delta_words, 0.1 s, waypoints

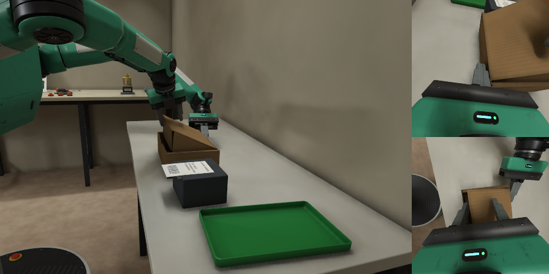R -112 203 921, 9 88 46, 93 -24 29, 56. L 7 283 959, 11 52 -85, -99 0 -12, 0. Base. Camera 1156, 1 27 96, 100 -3 0

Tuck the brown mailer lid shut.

R right 2 down 2 away 1 tipright 1 close 1 L left 2 down 1 near 1 tipaway 0 B500500500
